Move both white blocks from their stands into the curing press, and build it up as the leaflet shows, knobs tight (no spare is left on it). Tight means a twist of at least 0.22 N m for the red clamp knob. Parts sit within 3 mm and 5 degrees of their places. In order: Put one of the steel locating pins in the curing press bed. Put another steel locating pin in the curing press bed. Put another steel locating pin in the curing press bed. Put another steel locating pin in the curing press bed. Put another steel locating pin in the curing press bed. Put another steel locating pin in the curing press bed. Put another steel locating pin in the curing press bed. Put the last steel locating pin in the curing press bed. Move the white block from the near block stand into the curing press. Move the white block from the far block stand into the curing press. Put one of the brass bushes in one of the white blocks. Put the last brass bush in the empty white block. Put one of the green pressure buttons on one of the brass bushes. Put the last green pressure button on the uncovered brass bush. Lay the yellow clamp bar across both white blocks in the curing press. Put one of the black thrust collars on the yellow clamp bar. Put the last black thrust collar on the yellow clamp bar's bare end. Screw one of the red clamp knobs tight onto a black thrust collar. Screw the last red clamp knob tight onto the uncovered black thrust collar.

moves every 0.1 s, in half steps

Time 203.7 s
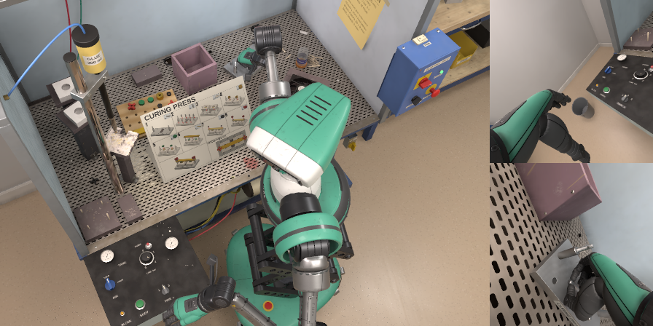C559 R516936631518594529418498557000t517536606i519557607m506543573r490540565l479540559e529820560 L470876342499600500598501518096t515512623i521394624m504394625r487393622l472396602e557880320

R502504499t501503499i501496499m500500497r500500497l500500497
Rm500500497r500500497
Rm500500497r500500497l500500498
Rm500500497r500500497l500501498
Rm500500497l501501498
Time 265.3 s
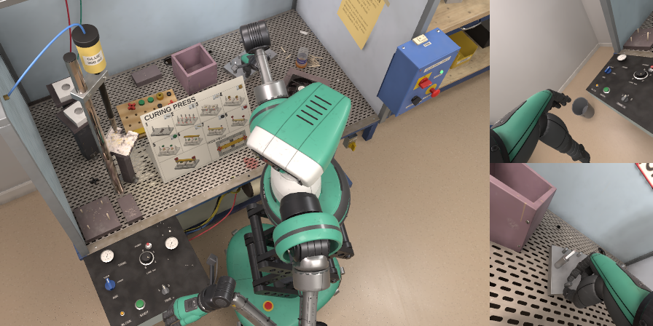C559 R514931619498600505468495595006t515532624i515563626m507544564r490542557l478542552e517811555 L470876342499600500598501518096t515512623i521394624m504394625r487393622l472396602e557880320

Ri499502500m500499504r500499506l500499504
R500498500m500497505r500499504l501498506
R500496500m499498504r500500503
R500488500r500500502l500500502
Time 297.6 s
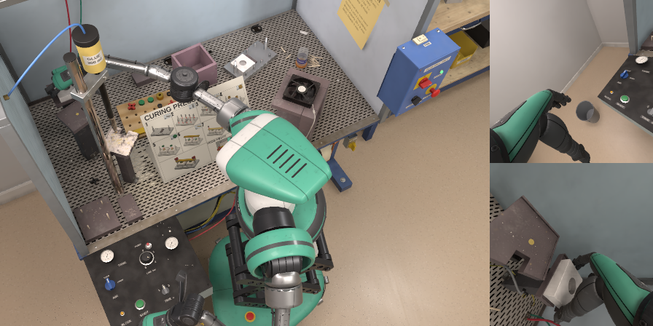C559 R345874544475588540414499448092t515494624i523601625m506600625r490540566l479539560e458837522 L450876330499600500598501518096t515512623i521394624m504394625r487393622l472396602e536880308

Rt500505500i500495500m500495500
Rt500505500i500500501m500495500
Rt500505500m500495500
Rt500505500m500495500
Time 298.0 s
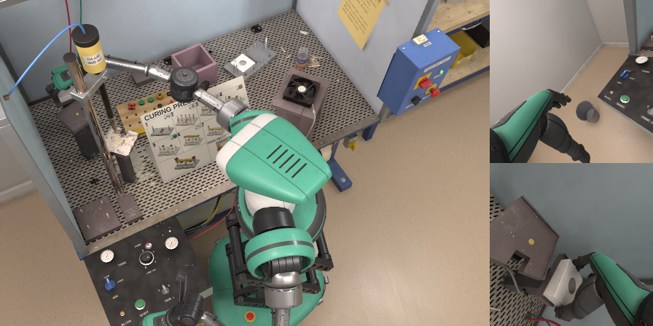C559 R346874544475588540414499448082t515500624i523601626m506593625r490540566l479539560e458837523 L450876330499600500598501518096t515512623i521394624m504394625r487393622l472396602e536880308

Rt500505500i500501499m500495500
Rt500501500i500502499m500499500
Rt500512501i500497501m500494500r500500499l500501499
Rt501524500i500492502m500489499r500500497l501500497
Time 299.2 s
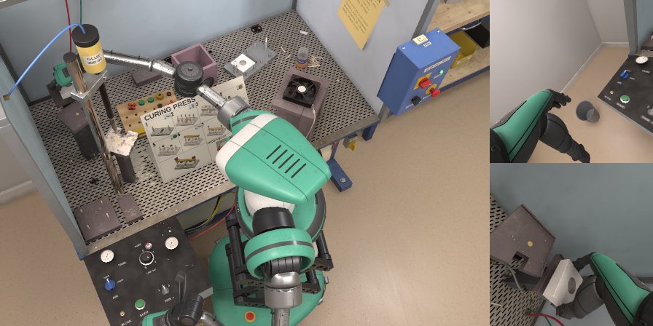C559 R350867545475588540414499449077t515502625i523597627m507591625r491541558l479540553e462835527 L450876330499600500598501518096t515512623i521394624m504394625r487393622l472396602e536880308

R593476530500506500500
R607486541499508499500t502531497m499486499r499501499l500501498
R610490547499508499500
R608496548499510499500
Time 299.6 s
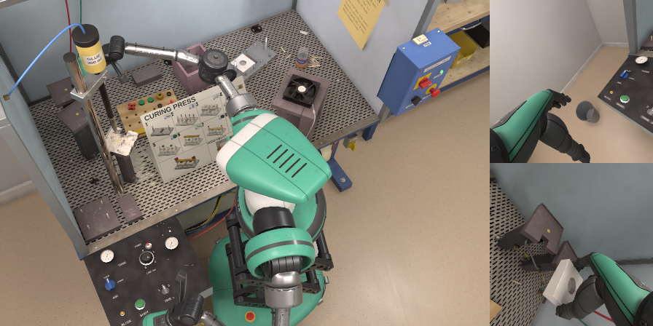C559 R371865553477588542411499454077t515502625i523597627m506590625r490542557l478541551e482837543 L450876330499600500598501518096t515512623i521394624m504394625r487393622l472396602e536880308

R608500551499512499500r500501499
R607502552499514499500
R607504555499514499500
R605508554499516499500e595520517 Le500500500
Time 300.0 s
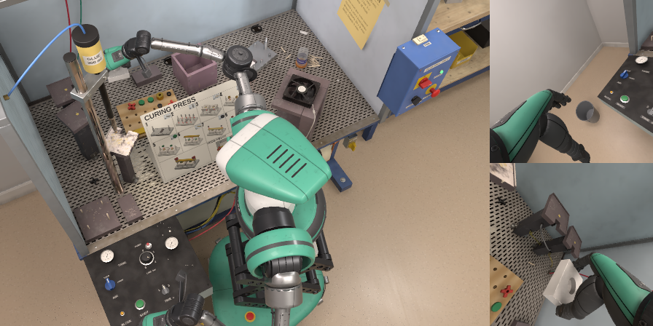C559 R393866564481588544407499462077t515502625i523597627m506590625r490542556l478541551e503839550 L450876330499600500598501518096t515512623i521394624m504394625r487393622l472396602e536880308

R605510554499516499500e593524510
R604510555499516499500e590524504
R605512557500518497500e592518497
R604512558500520500500e585518493
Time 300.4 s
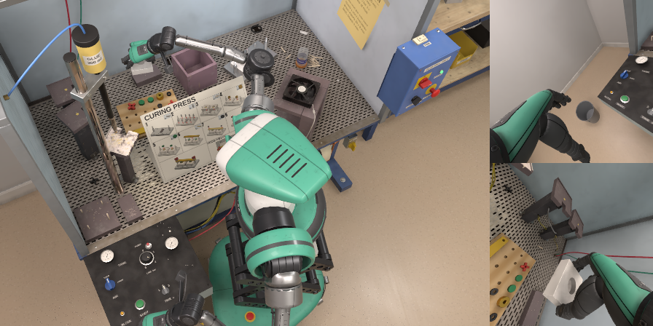C559 R411868573486588545404499472077t515502625i523597627m506590625r490542556l478541551e522843551 L450876330499600500598501518096t515512623i521394624m504394625r487393622l472396602e537880308

R604516558499520499500e582518487
R602514557499520499500e581514483
R602518557500520497500e577516478
R601516558500522500500t500531497i501492501r500501499e571516476
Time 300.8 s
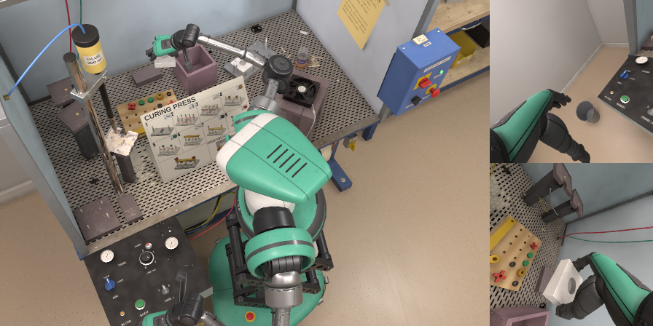C559 R432871585492588546401499486077t515502625i523597627m506590625r490542556l478541551e539847548 L450876330499600500598501518096t515512623i521394624m504394625r487393622l472396602e537879308

R601522558500522500500e565518473
R598520558500522500500
R598522558500522497500
R598522558499524499500
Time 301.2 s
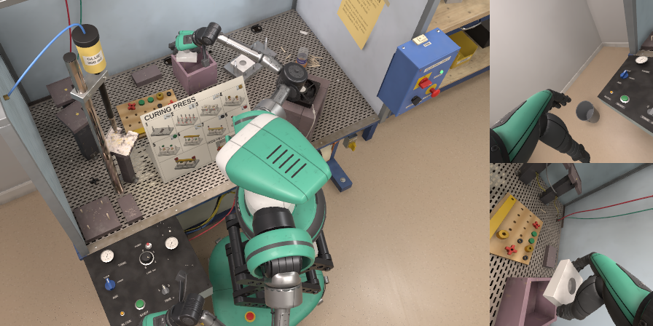C559 R455877598501588547400499503077t514502624i524597627m506590625r490543556l478541551e552850542 L450876330499600500598501518096t515512623i521394624m504394625r487393622l472396602e536880308

R600526559500524500500e544514471
R598528558500524500500e543514469
R597528559501526499500t502532497i499493501e533514474
R597530559500526497500
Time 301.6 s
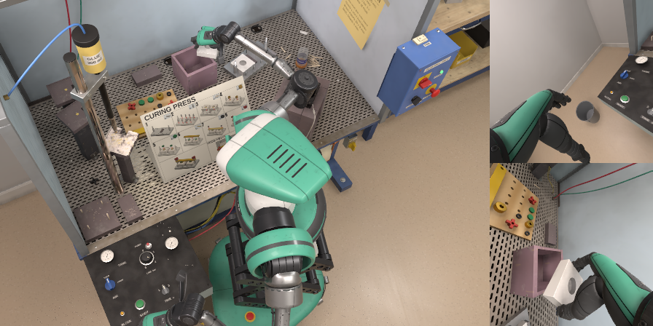C559 R475883611509588546402499521077t514502624i524597627m506590625r490543556l478541551e560852536 L450876330499600500598501518096t515512623i521394624m504394625r487393622l472396602e536880308

R590532558500524500500e521518479
R566520545500518500500e500554483
R542516529501512499500e469600488
R527512519501508499500e434636486
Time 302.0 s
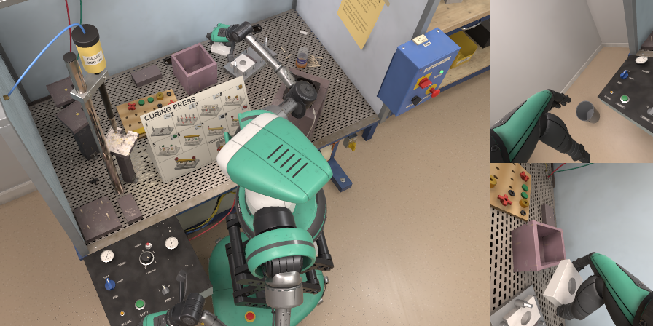C559 R488887619514588545405499532077t514502624i523597627m506590625r490543556l478541551e560863533 L451876330499600500598501518096t515512623i521394624m504394625r487393622l472396602e537880308

R522512514500508500500e418628485
R521510513499508499500t503532497e425590489
R524510513499508499500e448552492
R528508517501508499500e465532495
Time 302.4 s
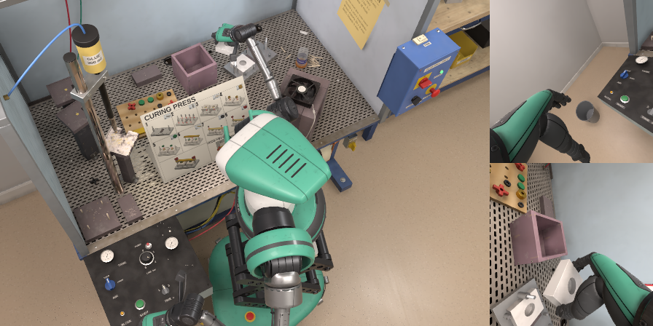C559 R493890622516589543407499537077t515502624i523597627m506590625r490543556l478541551e547882530 L450876330499600500598501518096t515512623i521394624m504394625r487393622l472396602e536880308

R549520533501514499500e469526494
R570536549499522499500e477518497
R583546559499526499500
R585552562501526499500
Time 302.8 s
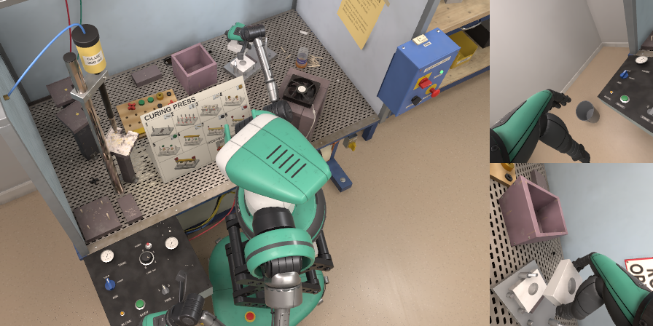C559 R505896630522589540412500548077t515502624i523597627m506590625r490543556l478541551e542886530 L450876330499600500598501518096t515512623i521394624m504394625r487393622l472396602e536880308

R583556562501526499500
R576562560501526499500
R564568557503522500500
R552572553503518500500
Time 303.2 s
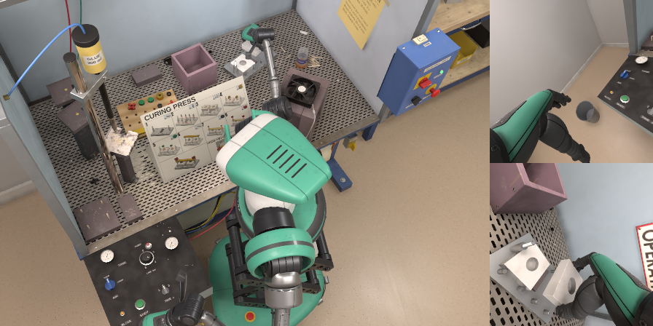C559 R522911644529589535423500563077t515502624i523597627m506590625r490543556l478541551e542883532 L450876330499600500598501518096t515512623i521394624m504394625r487393622l472396602e536880308

R535566541503514500500
R517554529501508499500
R504540518501504499500
R500528511
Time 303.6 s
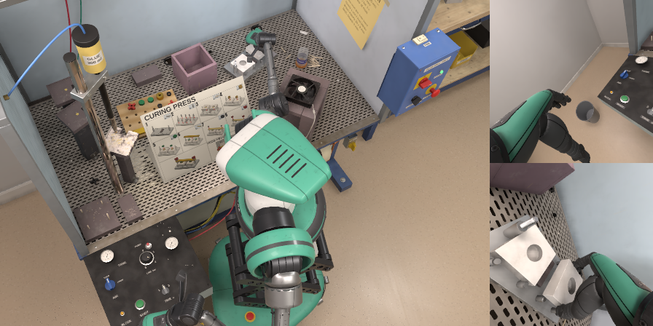C559 R526921649531589534426500567077t516502624i523597627m506590625r490543556l478541551e538881535 L450876330499600500598501518096t515512623i521394624m504394625r487393622l472396602e536880308

R498514507
R500506503t501532497i500494501
R499500501501500501500
hold
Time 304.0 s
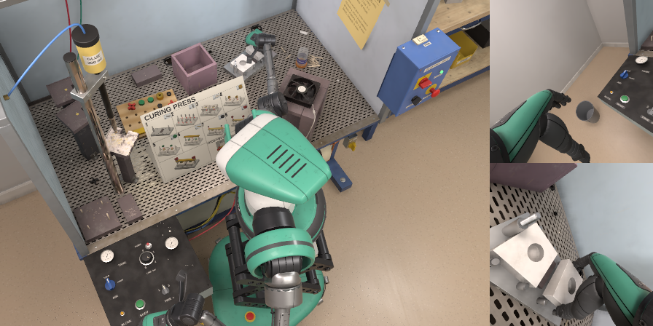C559 R525924650531589534426500568077t515502624i523597627m506590625r490543556l478541551e537881536 L450876330499600500598501518096t515512623i521394624m504394625r487393622l472396602e536880308

hold
hold
R500498503
R503498506501502499500
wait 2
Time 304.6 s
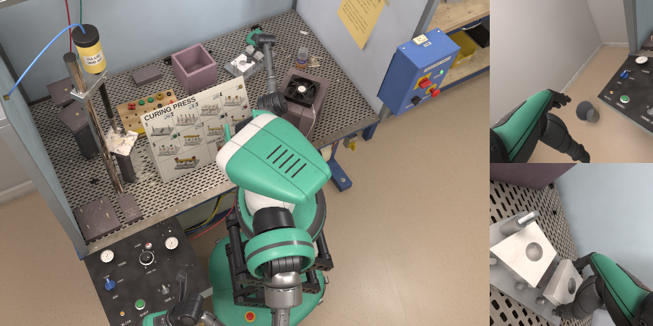C559 R526924651532588534427500568077t515502624i523597627m506590625r490543556l478541551e537880536 L450876330499600500598501518096t515512623i521394624m504394625r487393622l472396602e536880308

R499500501
R500504500
R501506501
R501506501
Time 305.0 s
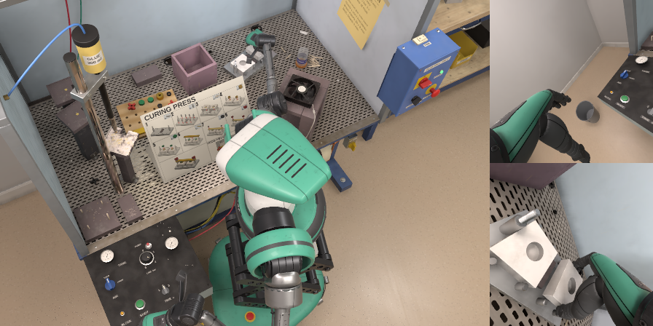C559 R526925651532588535427500568077t515502624i523597627m506590625r490543556l478541551e537880536 L450876330499600500598501518096t515512623i521394624m504394625r487393622l472396602e536880308

hold
hold
hold
hold
R503502500499500501500
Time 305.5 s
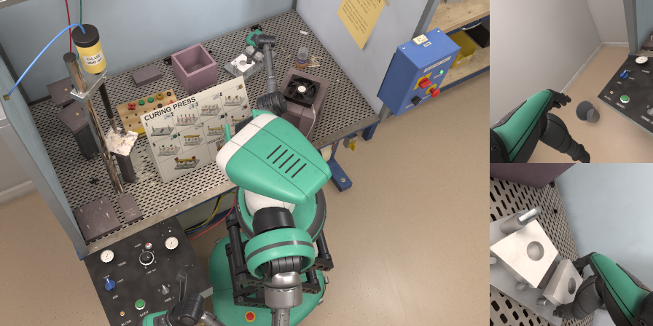C559 R526925651532588535427499568077t515502624i523597627m506590625r490543556l478541551e536880537 L450876330499600500598501518096t515512623i521394624m504394625r487393622l472396602e536880308

R504506501
R503508503499500501500
R501510501
R500508500
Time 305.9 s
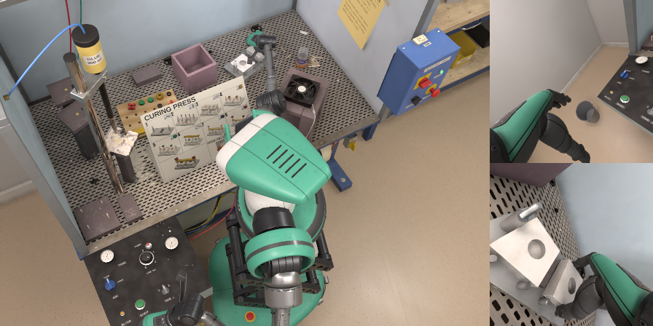C559 R526927652531589534427500568077t515502624i523597627m506590625r490543556l478541551e536879537 L450876330499600500598501518096t515512623i521394624m504394625r487393622l472396602e536880308

R499510499
R499510499
R500508497t500532497i500495501m500487499
R499504499
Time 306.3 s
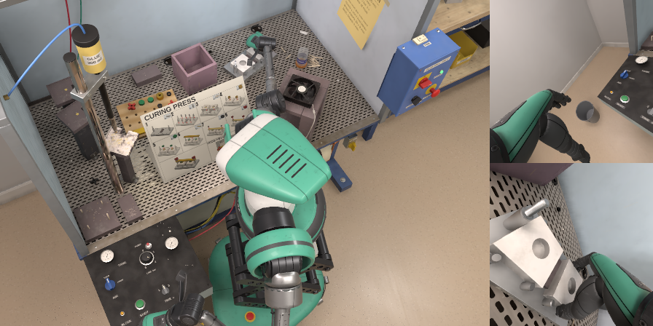C559 R526929651531589534427500568077t515502624i523597627m506590625r490543556l478541551e535880537 L450876330499600500598501518096t515512623i521394624m504394625r487393622l472396602e536880308

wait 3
Rt501516500i500497501m500493500
Rt501500500i500501500m500499500
Rt500499500m500501500
Rt500499500i500502500m500501500
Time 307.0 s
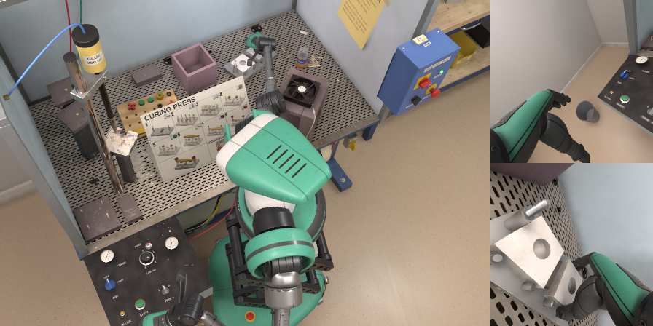C559 R526929651531589534427499568080t514500624i523598627m506592626r490543556l478541551e535880537 L450876330499600500598501518096t515512623i521394624m504394625r487393622l472396602e536880308

Rt500499500m500502500
Rt500498500m500503500
hold
Rt500497500i500501500m500504500r500499502l500499501
Rt501497500i500502500r500498504l500499503
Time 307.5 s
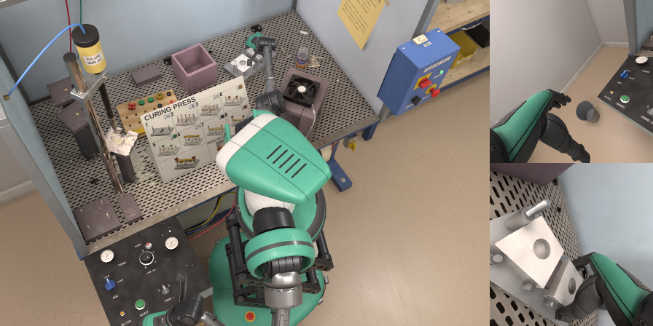C559 R526929651531589534427499568087t514497624i523600626m506597626r490542557l478541551e535880537 L450876330499600500598501518096t515512623i521394624m504394625r487393622l472396602e536880308

hold
R500494500r500499506l501499506
R500484500i500500499l500500504
R500470500r500499504l500500503
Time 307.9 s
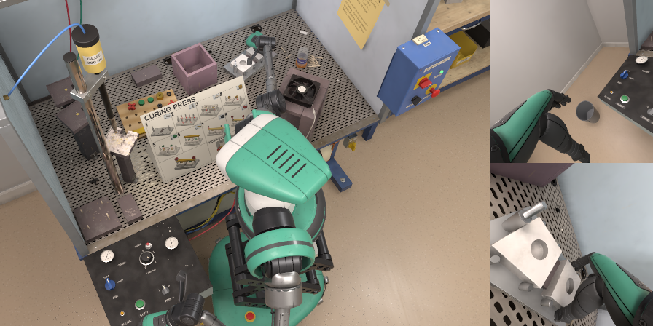C559 R526927651531589534427499568088t515495624i523598627m506598626r490541563l478540557e535880537 L450876330499600500598501518096t515512623i521394624m504394625r487393622l472396602e536880308

R500458500499502501500i501500499r500500502l500500502
R496442499496504504500i501503498r500500502e501490504
R490424498493506507500i501504498r500500502
R482412498490510513500i500504498
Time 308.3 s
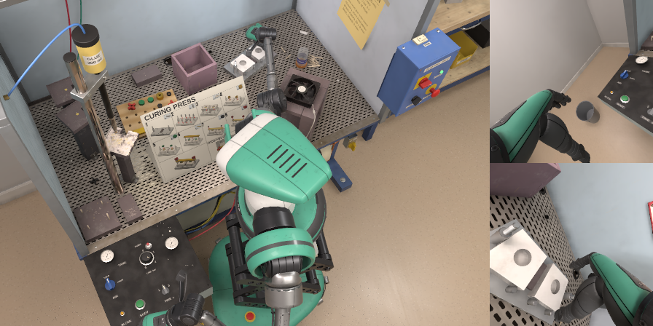C559 R525917651529591531429499570086t515495624i524595627m506598626r490540565l478540559e536878538 L450876330499600500598501518096t515512623i521394624m504394625r487393622l472396602e536880308

R475408497484516518500i500506498l501499501
R469414497483520522500
R466424497481520524500
R468436495481520524500
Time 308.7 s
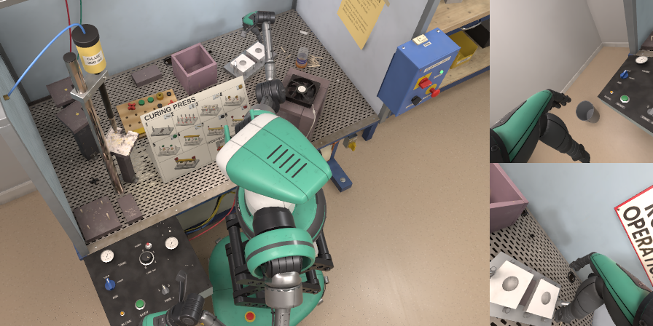C559 R518898650517597516439498579087t515495624i523597627m506598626r490540566l479539560e534870543 L450876330499600500598501518096t515512623i521394624m504394625r487393622l472396602e537880308

R468442495481520524500
R476456495484516518500
hold
R496494499
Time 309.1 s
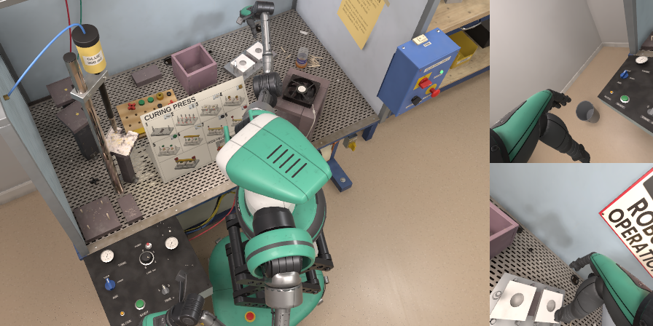C559 R514891648507600506447499585087t515495624i523597627m506598626r490540566l479539560e531864546 L450876330499600500598501518096t515512623i521394624m504394625r487393622l472396602e537880308

R500500500
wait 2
R500500500
hold
Rt500498500i498506498m499486498
Rt500496500i495508498m498459482
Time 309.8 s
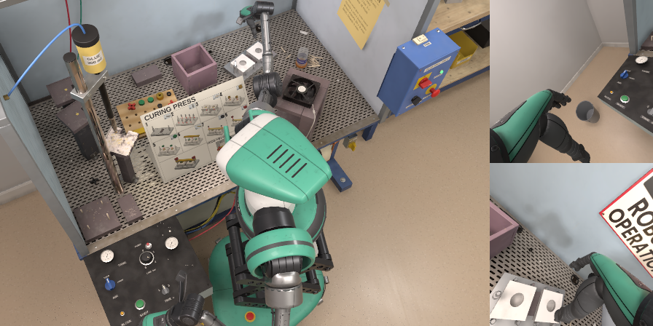C559 R514891648508600506446499584086t515494624i523597627m506594625r490540566l479539560e531864546 L450876330499600500598501518096t515512623i521394624m504394625r487393622l472396602e536880308

Rt500494499i493508497m499453463
Rt500495499i494506498m501466454
hold
hold
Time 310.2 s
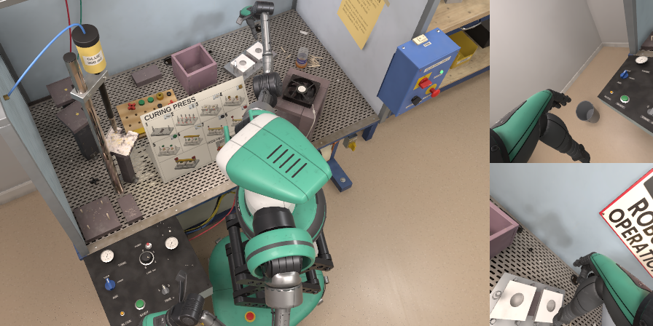C559 R514891648508600506446499584072t515488623i515605624m505545578r490540566l479539560e531864546 L450876330499600500598501518096t515512623i521394624m504394625r487393622l472396602e536880308

Rm501499496
hold
R499496501
R493484504503502500500
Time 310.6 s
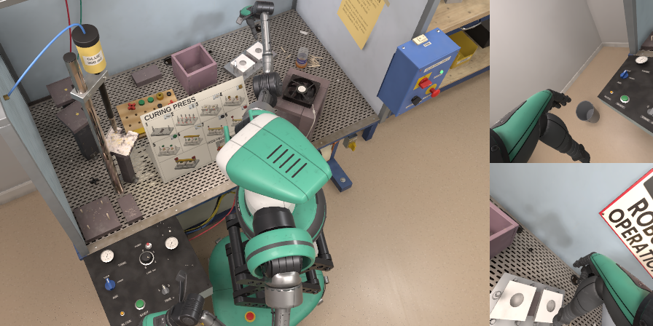C559 R514891649507600506446499584071t515488623i515604624m506544574r490540566l479539560e531864546 L450876330499600500598501518096t515512623i521394624m504394625r487393622l472396602e536880308

R479460510508506500500
R459432515513508499500e503478506
R433408515517510500500e504466510
R408396509518510502500e500458511
